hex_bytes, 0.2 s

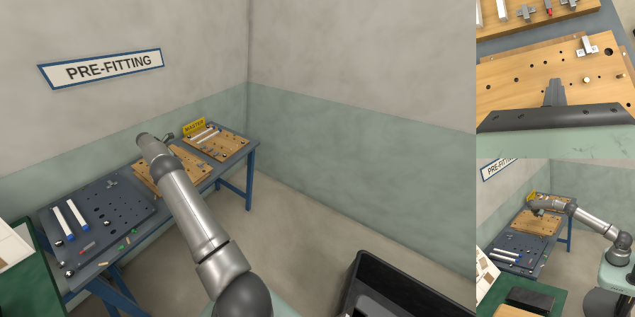R -323 636 763, 43 82 37, 66 0 -75, 0. Base. Camera 673, 0 63 77, 100 0 0

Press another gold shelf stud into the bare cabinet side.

7FF80083280274B802FFF800800800
